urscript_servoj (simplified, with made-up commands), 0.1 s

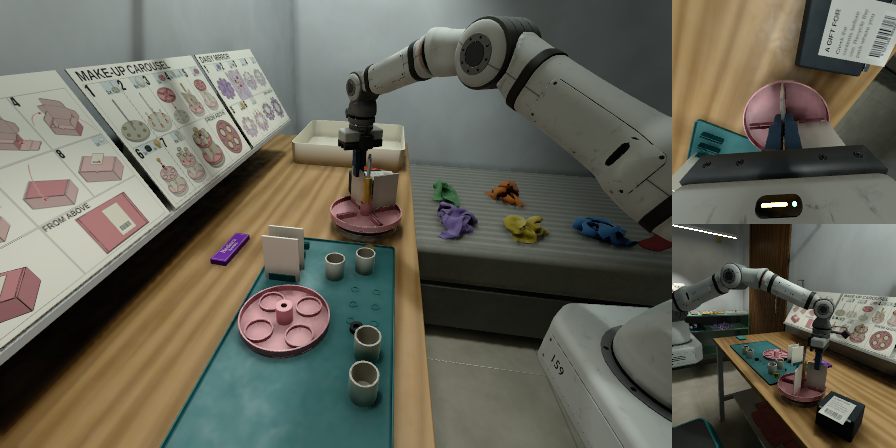R joints 57 60 50 0 70 7, 456 -609 143, 0 0 -100, -89 -45 0, 3. Torso joints 502. Camera 469 288 483, 5 -87 -50, -100 -7 2
servoj([0.9931, 1.0483, 0.8761, -0.0036, 1.2163, 0.1150])
rq_move(249)
set_torso([0.502])

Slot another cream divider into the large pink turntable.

servoj([0.9934, 1.0507, 0.8859, -0.0036, 1.2044, 0.1151])
rq_move(255)
